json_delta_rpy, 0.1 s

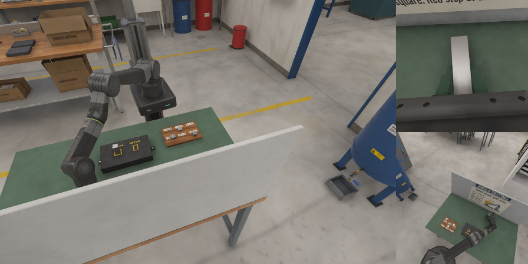R 810 -422 25, 57 -2 -82, -4 -100 0, 28. Base. Camera 1233 -199 816, -63 29 -72, 42 91 -1

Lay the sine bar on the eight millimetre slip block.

{"arm": {"position": {"x": 0.0, "y": 0.1, "z": 4.4}, "rotation": {"roll": 0.1, "pitch": -0.5, "yaw": -0.5}, "grip": 0.00}}
